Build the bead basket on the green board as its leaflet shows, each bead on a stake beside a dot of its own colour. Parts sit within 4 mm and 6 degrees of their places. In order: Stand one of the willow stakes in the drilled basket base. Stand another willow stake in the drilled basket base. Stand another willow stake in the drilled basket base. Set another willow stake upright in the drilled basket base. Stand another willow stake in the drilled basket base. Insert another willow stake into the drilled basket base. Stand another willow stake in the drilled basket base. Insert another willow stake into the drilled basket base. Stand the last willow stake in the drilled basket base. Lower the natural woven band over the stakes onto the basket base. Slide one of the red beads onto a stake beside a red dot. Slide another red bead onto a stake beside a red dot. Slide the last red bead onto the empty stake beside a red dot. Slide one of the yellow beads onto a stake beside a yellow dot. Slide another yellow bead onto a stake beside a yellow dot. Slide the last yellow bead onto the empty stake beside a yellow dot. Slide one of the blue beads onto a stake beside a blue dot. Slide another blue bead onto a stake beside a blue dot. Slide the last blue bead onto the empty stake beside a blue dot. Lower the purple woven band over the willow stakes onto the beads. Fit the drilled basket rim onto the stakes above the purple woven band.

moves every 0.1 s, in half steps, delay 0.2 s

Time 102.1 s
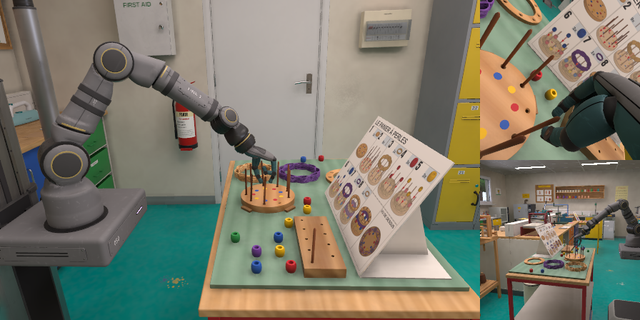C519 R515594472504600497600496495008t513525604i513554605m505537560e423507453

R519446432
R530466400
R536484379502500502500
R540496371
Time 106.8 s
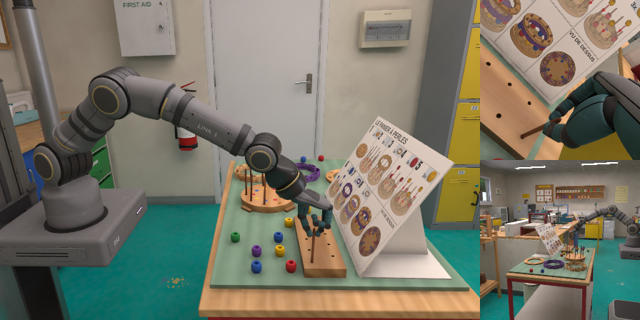C519 R536596401501600500600499495000t513530604i514546605m506537558e438520413

R500416512e480474508
R495428548i500498499
R489454588
R482482621502500500500
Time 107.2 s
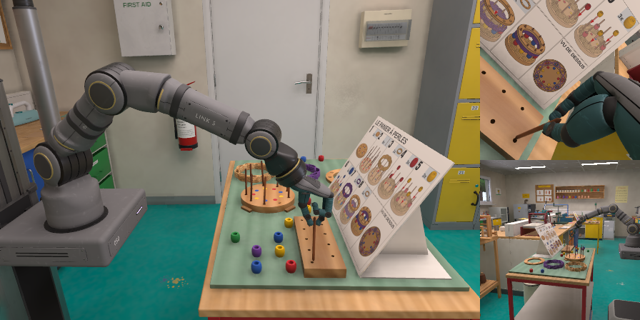C519 R536587401501600500600499495000t513530604i514546605m506537558e435517413

R480496633t500503499i500498500
R479502637502502498500
R481504637502500498500
R481502639502500498500i500497499
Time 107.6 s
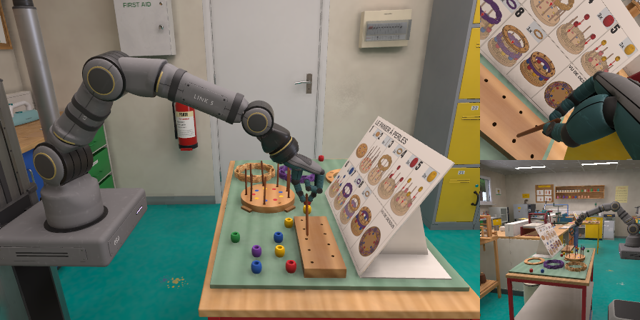C519 R534582418501600500600499495000t513530604i514546605m506537558e432511422

R481504637502500498500
R481502637
R479504637502500498500
R479504637502500498500
